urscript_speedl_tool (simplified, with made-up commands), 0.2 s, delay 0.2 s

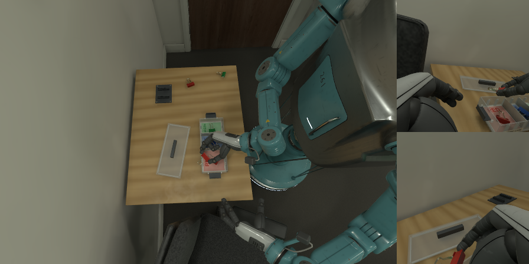R 21 661 143, -56 69 -46, -63 0 77, 16, tips 16 25 125, 15 68 126, 6 44 68. L 130 645 -10, -2 58 82, 100 0 3, 96, tips 15 12 123, 21 -106 124, 4 -106 125. Base. Camera 737, -1 94 33, 100 1 0

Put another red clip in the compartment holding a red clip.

right: speedl(in_tool([-0.003, -0.008, 0.000, 0.00, 0.00, 0.00]), a=5)
right: rq_move(253)
right: set_thumb([-0.002, -0.005, 0.000])
right: set_index([0.000, 0.000, 0.000])
right: set_middle([0.000, 0.000, 0.000])
left: speedl(in_tool([0.000, 0.000, 0.000, 0.00, 0.00, 0.00]), a=5)
left: rq_move(0)
left: set_thumb([0.000, 0.000, 0.000])
left: set_index([0.000, 0.000, 0.000])
left: set_middle([0.000, 0.000, 0.000])
set_base([0.000, 0.000, 0.00])
